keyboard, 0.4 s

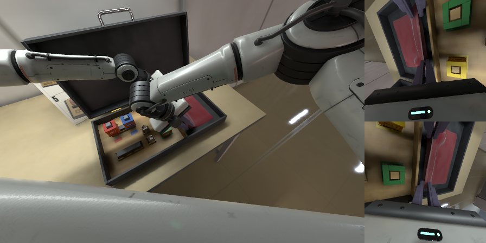R 23 421 283, 44 85 28, 74 -52 43, 13. L -53 420 406, 44 86 28, -74 52 -43, 5. Base. Head 6 54. Camera 1267, 0 81 58, 100 0 0

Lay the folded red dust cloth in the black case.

L> z15
